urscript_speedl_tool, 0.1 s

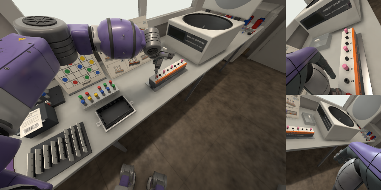R 397 130 104, 0 100 0, 21 0 98, 96, tips 15 -12 123, 21 106 124, 4 106 125, -13 107 122. L 87 366 450, 0 100 0, -41 0 -91, 13, tips 15 -27 124, 15 -66 125, 6 -44 74, -10 -40 66. Base. Head 12 54. Camera 1244, 0 81 58, 100 0 0

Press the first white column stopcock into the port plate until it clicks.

speedl(in_tool([0.000, 0.000, 0.000, 0.00, 0.00, 0.00]), a=5) # right
rq_move(0) # right
set_thumb([0.000, 0.000, 0.000]) # right
set_index([0.000, 0.000, 0.000]) # right
set_middle([0.000, 0.000, 0.000]) # right
set_ring([0.000, 0.000, 0.000]) # right
speedl(in_tool([-0.002, -0.002, 0.018, 0.00, 0.00, 0.00]), a=5) # left
rq_move(220) # left
set_thumb([0.000, 0.000, 0.000]) # left
set_index([0.000, 0.000, 0.000]) # left
set_middle([0.000, 0.000, 0.000]) # left
set_ring([0.000, 0.000, 0.000]) # left
set_base([0.000, 0.000, 0.00])
set_head([0.00, 0.00])
